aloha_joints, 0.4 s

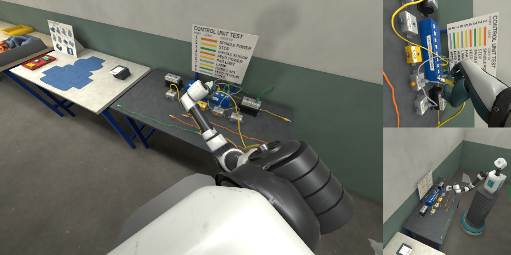R joints 18 15 93 -32 -82 7, 476 -464 208, -21 -59 -78, 91 -42 7, 3, tips 17 34 106, 18 59 109, 6 46 61, -10 43 55, -22 42 50. Torso joints 438. Base. Head -33 55. Camera 53 -43 730, 48 -31 -82, -54 -84 0
[0.322, 0.261, 1.624, -0.566, -1.440, 0.125, 0.03, 0.017, 0.034, 0.106, 0.018, 0.059, 0.109, 0.006, 0.046, 0.061, -0.010, 0.043, 0.055, -0.022, 0.042, 0.050, 0.438, 0.000, 0.000, 0.000, -0.576, 0.959]

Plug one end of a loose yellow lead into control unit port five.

[0.273, 0.376, 1.652, -0.632, -1.395, -0.062, 0.00, 0.019, 0.046, 0.100, 0.021, 0.046, 0.101, 0.007, 0.045, 0.061, -0.010, 0.043, 0.055, -0.022, 0.042, 0.049, 0.438, 0.000, 0.000, 0.000, -0.576, 0.959]
